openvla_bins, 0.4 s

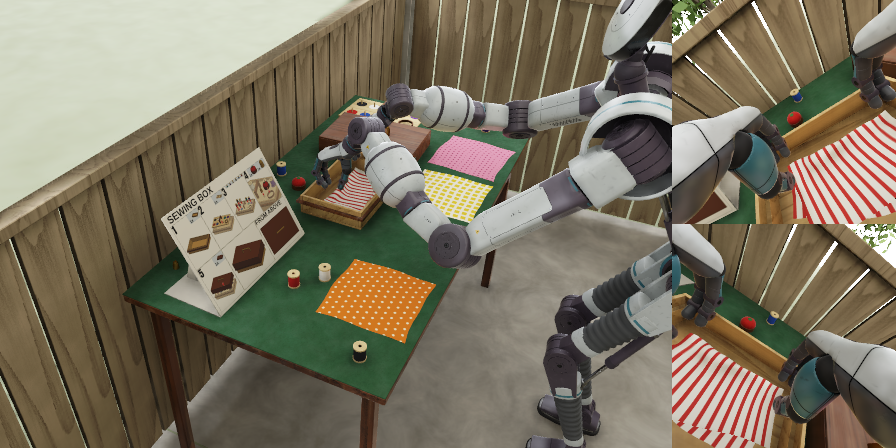R 89 -232 2166, 0 81 58, -89 -27 37, 26, tips 21 35 153, 30 81 155, 6 82 154. L -7 -132 2025, 0 81 58, 89 26 -36, 26, tips 21 -35 153, 30 -81 155, 6 -82 154. Base. Camera 1158, 1 -81 -58

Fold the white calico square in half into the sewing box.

137 122 116 128 128 128 56 128 128 128 128 128 128 128 128 128 137 123 117 128 128 128 57 128 128 128 128 128 128 128 128 128 128 128 128
